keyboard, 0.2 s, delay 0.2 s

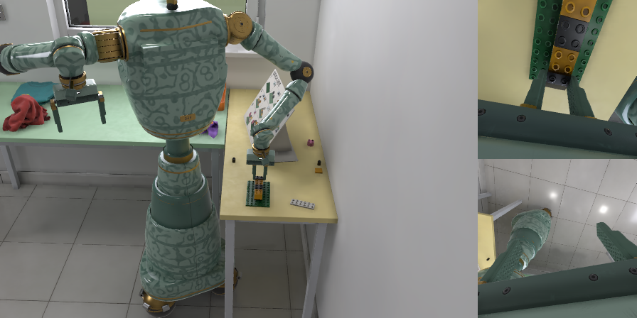R -432 706 1188, 1 100 0, -91 0 -42, 110. L 112 1176 1580, 0 100 1, -100 0 6, 30. Base. Camera 1233, 1 57 82, 100 -2 0

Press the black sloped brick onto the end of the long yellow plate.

L> d1 f4 s1 x30
